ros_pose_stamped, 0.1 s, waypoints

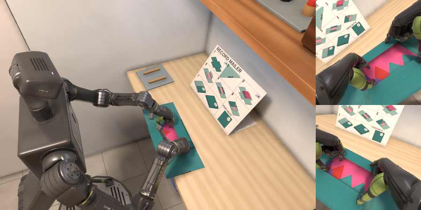R 522 -62 24, -3 38 -93, 99 10 1, 78, tips 16 -17 121, 16 108 123, 6 43 74, -10 40 66, -22 39 60. L 517 72 20, -2 -15 -99, -99 14 0, 24, tips 15 -19 124, 16 -71 124, 6 -44 72, -10 -40 64, -21 -39 57. Base. Camera 226 -638 1062, 22 63 -75, 94 -34 -1
right_pose: {position: {x: 0.5223, y: -0.0619, z: 0.0238}, orientation: {x: -0.657, y: -0.729, z: -0.131, w: 0.141}}
right_gripper: {position: 0.0776}
right_thumb: {thumb_x: 0.0155, thumb_y: -0.0170, thumb_z: 0.1213}
right_index: {index_x: 0.0157, index_y: 0.1081, index_z: 0.1228}
right_middle: {middle_x: 0.0063, middle_y: 0.0433, middle_z: 0.0743}
right_ring: {ring_x: -0.0097, ring_y: 0.0401, ring_z: 0.0662}
right_little: {little_x: -0.0216, little_y: 0.0391, little_z: 0.0596}
left_pose: {position: {x: 0.5170, y: 0.0720, z: 0.0205}, orientation: {x: 0.654, y: -0.752, z: 0.048, w: 0.058}}
left_gripper: {position: 0.0235}
left_thumb: {thumb_x: 0.0155, thumb_y: -0.0188, thumb_z: 0.1241}
left_index: {index_x: 0.0162, index_y: -0.0707, index_z: 0.1241}
left_middle: {middle_x: 0.0060, middle_y: -0.0439, middle_z: 0.0716}
left_ring: {ring_x: -0.0098, ring_y: -0.0402, ring_z: 0.0635}
left_little: {little_x: -0.0212, little_y: -0.0394, little_z: 0.0573}
base: {forward: 0.0000, left: 0.0000, turn_left: 0.000}

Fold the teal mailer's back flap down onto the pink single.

right_pose: {position: {x: 0.5215, y: -0.0620, z: 0.0233}, orientation: {x: -0.656, y: -0.730, z: -0.129, w: 0.142}}
right_gripper: {position: 0.0760}
right_thumb: {thumb_x: 0.0147, thumb_y: -0.0164, thumb_z: 0.1211}
right_index: {index_x: 0.0156, index_y: 0.1055, index_z: 0.1239}
right_middle: {middle_x: 0.0063, middle_y: 0.0433, middle_z: 0.0744}
right_ring: {ring_x: -0.0098, ring_y: 0.0402, ring_z: 0.0654}
right_little: {little_x: -0.0214, little_y: 0.0392, little_z: 0.0596}
left_pose: {position: {x: 0.5159, y: 0.0717, z: 0.0215}, orientation: {x: 0.655, y: -0.752, z: 0.048, w: 0.059}}
left_gripper: {position: 0.0272}
left_thumb: {thumb_x: 0.0155, thumb_y: -0.0088, thumb_z: 0.1240}
left_index: {index_x: 0.0152, index_y: -0.0847, index_z: 0.1251}
left_middle: {middle_x: 0.0060, middle_y: -0.0439, middle_z: 0.0746}
left_ring: {ring_x: -0.0098, ring_y: -0.0402, ring_z: 0.0655}
left_little: {little_x: -0.0212, little_y: -0.0393, little_z: 0.0593}
base: {forward: 0.0006, left: 0.0004, turn_left: 0.000}
